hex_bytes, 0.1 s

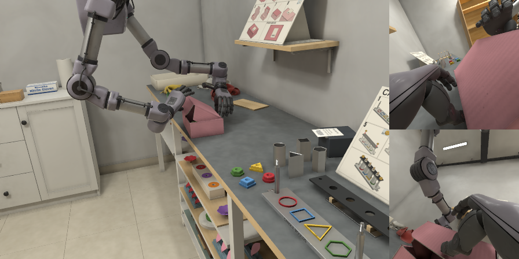R -83 361 1455, 45 33 83, 26 -94 23, 64, tips 16 7 124, 24 86 126, 5 87 125, -14 86 122, -36 87 109. L 79 460 1512, -19 90 -39, -26 34 90, 57, tips 15 -11 124, 24 -83 125, 5 -83 125, -14 -83 122, -36 -83 110. Base. Camera 1318, -3 33 94, 100 8 0

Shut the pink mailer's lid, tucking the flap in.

7E07F48168008008004A0800800800800800800800800800800800800800800800800800800800800800689800800800800800800800800800800800800800800800800800800
